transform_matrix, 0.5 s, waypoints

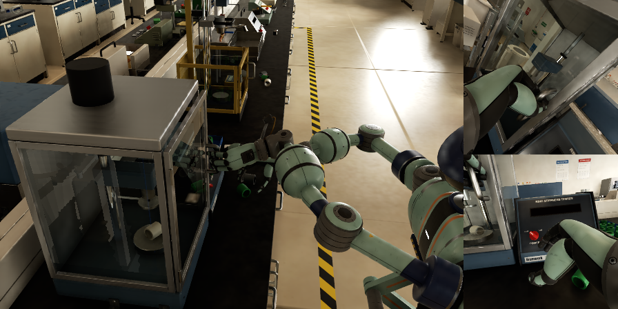R 615 -271 127, 46 54 -70, 88 -37 29, 55, tips 15 12 124, 21 82 125, 4 82 125, -13 82 122. L 720 -155 303, 87 -39 -32, -41 -91 0, 0, tips 16 -43 123, 22 -50 125, 5 -42 122, -11 -46 118. Camera 507 870 917, 13 -85 -51, -99 -15 0
right matrix: 0.099 0.882 0.462 0.615 0.754 -0.369 0.543 -0.271 0.649 0.295 -0.701 0.127; gripper: 0.055; thumb: 0.015 0.012 0.124; index: 0.021 0.082 0.125; middle: 0.004 0.082 0.125; ring: -0.013 0.082 0.122
left matrix: 0.286 -0.410 0.866 0.720 -0.133 -0.912 -0.388 -0.155 0.949 -0.004 -0.315 0.303; gripper: 0.000; thumb: 0.016 -0.043 0.123; index: 0.022 -0.050 0.125; middle: 0.005 -0.042 0.122; ring: -0.011 -0.046 0.118

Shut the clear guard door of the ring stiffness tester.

right matrix: 0.098 0.881 0.462 0.615 0.754 -0.369 0.543 -0.270 0.649 0.295 -0.701 0.128; thumb: 0.015 0.011 0.124; index: 0.021 0.081 0.125; ring: -0.013 0.083 0.122
left matrix: 0.290 -0.428 0.856 0.730 -0.137 -0.904 -0.405 -0.154 0.947 0.001 -0.321 0.301; thumb: 0.025 -0.079 0.101; index: 0.017 -0.020 0.109; middle: 0.005 -0.037 0.118; ring: -0.011 -0.042 0.116
